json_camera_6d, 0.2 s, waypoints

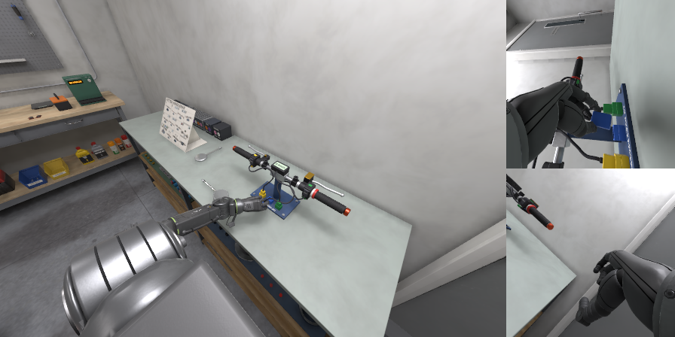R 387 398 353, 31 23 92, 37 -92 11, 31, tips 12 9 91, 13 69 91, 5 36 62, -8 34 55, -18 32 50. L 50 162 770, 57 -2 82, -82 9 57, 9, tips 3 -26 104, 24 -46 105, 3 -48 104, -9 -36 47, -18 -35 43. Base. Head 43 40. Camera 692, 0 -77 -64
{"right": {"position": [0.387, 0.398, 0.353], "rotation": [-0.877, -0.310, 0.367, 0.371, -0.922, 0.107], "gripper": 0.031, "thumb": [0.012, 0.009, 0.091], "index": [0.013, 0.069, 0.091], "middle": [0.005, 0.036, 0.062], "ring": [-0.008, 0.034, 0.055], "little": [-0.018, 0.032, 0.050]}, "left": {"position": [0.050, 0.162, 0.770], "rotation": [0.088, 0.996, -0.031, -0.818, 0.090, 0.569], "gripper": 0.009, "thumb": [0.003, -0.026, 0.104], "index": [0.024, -0.046, 0.105], "middle": [0.003, -0.048, 0.104], "ring": [-0.009, -0.036, 0.047], "little": [-0.018, -0.035, 0.043]}, "base": [0.000, 0.000, 0.000], "head": [0.758, 0.695]}

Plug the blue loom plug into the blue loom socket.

{"right": {"position": [0.387, 0.398, 0.353], "rotation": [-0.877, -0.310, 0.367, 0.371, -0.922, 0.108], "gripper": 0.031, "thumb": [0.013, 0.009, 0.091], "index": [0.013, 0.070, 0.091], "middle": [0.005, 0.036, 0.062], "ring": [-0.008, 0.034, 0.055], "little": [-0.018, 0.032, 0.049]}, "left": {"position": [0.075, 0.130, 0.808], "rotation": [0.005, 0.999, 0.043, -0.757, -0.025, 0.653], "gripper": 0.001, "thumb": [0.014, -0.053, 0.095], "index": [0.018, -0.035, 0.101], "middle": [0.004, -0.037, 0.100], "ring": [-0.009, -0.036, 0.047], "little": [-0.018, -0.035, 0.043]}, "base": [0.000, 0.000, 0.000], "head": [0.758, 0.695]}
